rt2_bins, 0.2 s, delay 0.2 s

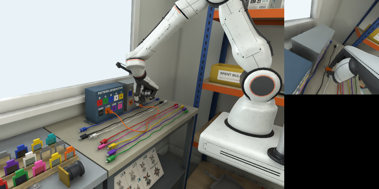R 597 -7 66, 16 1 -99, -3 -100 -1, 1, tips 23 51 176, 23 83 178, 10 64 89, -15 61 79, -31 59 72. Base. Camera 6 783 427, 56 -77 -30, -79 -60 6

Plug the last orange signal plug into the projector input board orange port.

0 129 127 128 128 128 128 255 127 123 130 127 134 130 128 128 128 128 128 128 128 128 128 128 128 128
